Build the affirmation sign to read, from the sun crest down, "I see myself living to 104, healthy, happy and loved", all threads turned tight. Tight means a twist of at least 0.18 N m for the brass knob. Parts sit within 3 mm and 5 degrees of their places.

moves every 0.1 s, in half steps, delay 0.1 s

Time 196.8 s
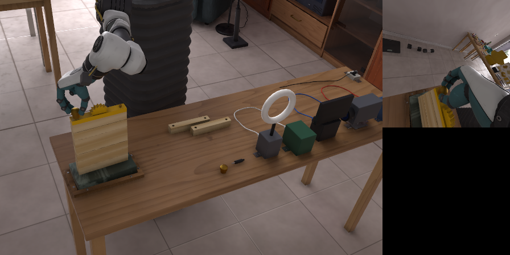C539 R436672473500600500403500523019t517529625i524563624m506563625r490543556l478542551e452630548

R500496504500492500500t500499500i500501500m500501500
R499496506500486500500t500497500i500502500m500502500
R500498504500466500500t500496500i500504500m500504500
R500498504500444500500
R500498504500430500500t500497500m500504500r500499501l500500501
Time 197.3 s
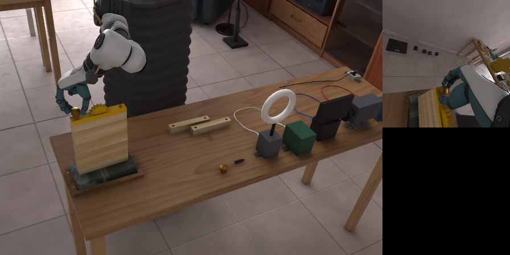C539 R436672473500600500400500507025t517526625i524567625m506566625r490543556l478542551e450635550

R498496504500416500500t499499500i500500501r500498504l501498503
R498494504500402500500r500499503l500499503
R500496504500394500500i500501500r500498506l501498505
R501496503500392500500r500500504l500499503
R501494503500394500500r500500504
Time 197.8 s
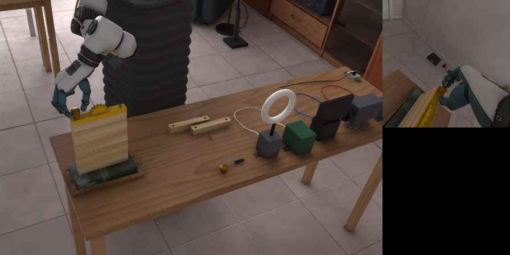C539 R435673473500600500425500434029t516524625i524568625m506569625r490541561l478540555e430651560

R501494503501394498500r500500502l500500502
R501496503501392498500r500500502
R504496502499394497500r500500502
R504494502499398497500r500500502l500500502
R504492502501406498500r500499501
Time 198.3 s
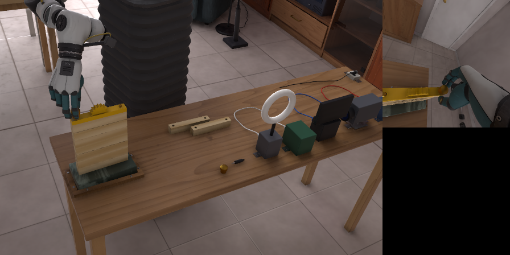C539 R435673473499600500516500401030t516524625i524569625m506569625r490541565l478539558e389633566

R500492500501414498500r500499501l501500501
R499494497499422497500
R499494497499428497500
R499494497501430498500
R500496500501426498500
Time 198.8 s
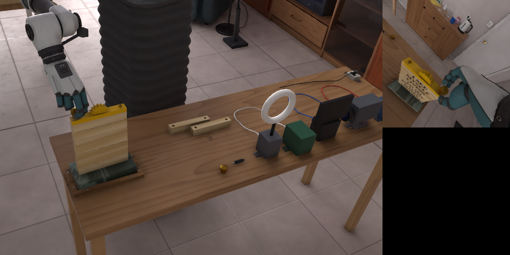C539 R435672473499600500574501433030t516524625i524569625m506569625r490540566l479539559e388624563

R503498504500424500500
R503498504500428500500
R503496504500430500500
R503496504500436500500
R503496506499456502500
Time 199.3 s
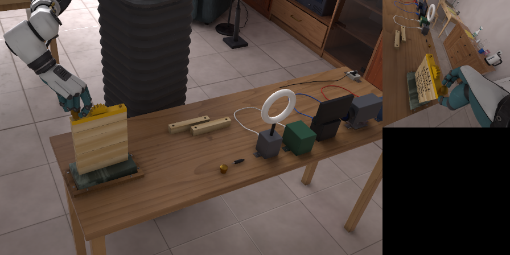C539 R435672472500600500598500482030t516524625i524569625m506569625r490540566l479539559e404629555

R503496506499480502500
hold
hold
R499496506
hold
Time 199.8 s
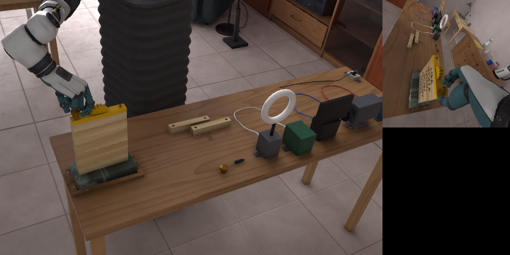C539 R436672473500600500600500496030t516524625i524569625m506569625r490540566l479539559e413628550

hold
R500496504500502500500t499507500i500496501m500495500
hold
R499494506500502500500i500495500m500495500
R500494504498504499500t500500499i500493499m500495499
R500496504498506499500t500500499i500493499m500499499
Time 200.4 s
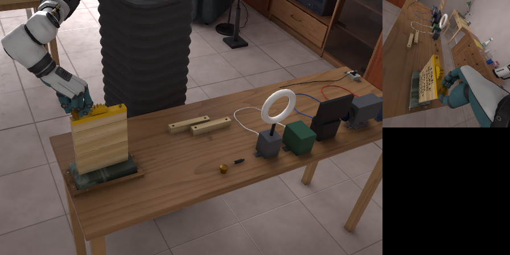C539 R435672473500600500600500495022t515528625i524565626m506565626r490540566l479539559e413628550

R500496504500512500500t500504499i499499500
R497496505499534502500t501511498i499498499m500497499r500500499l500500499
R498496504500556500500t501516496i499496498m500494498r500500497l500500497
R497494505500568500500t501513497i499494498
R500496504500570500500t502513497i498492498r500500497
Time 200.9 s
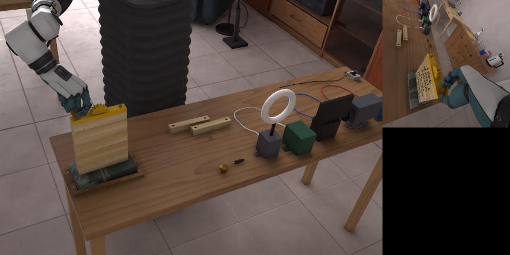C539 R435673473499600500596501473019t515530624i524564626m506565625r490540565l479540558e402629556

R500496504498572499500t502513496m500493497r500500497l501501498
R501496503498572499500t502514496i498490497m500492497r500500497l501501498
R501496503500572500500r500500497l500501498
R503494504500572500500r500500497l500500498
R501494503498572499500
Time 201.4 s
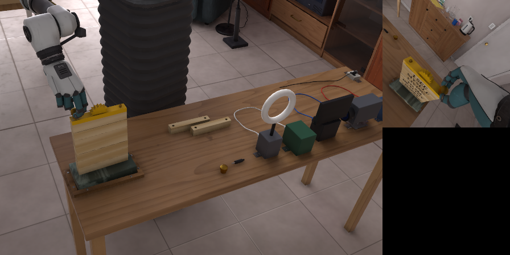C539 R435673473500600501564501423018t514531624i524564626m506565625r490540560l479541555e386623564

R501496503498576499500t503512497i499492498m499493498r500501497l500500498
R501496503500592500500t502510497i499493498m500494498l500501498
R499496502500606500500
R499496502499616502500t501511497m500494498r499501499l500501499
R499496502499620502500t501513497i498492498
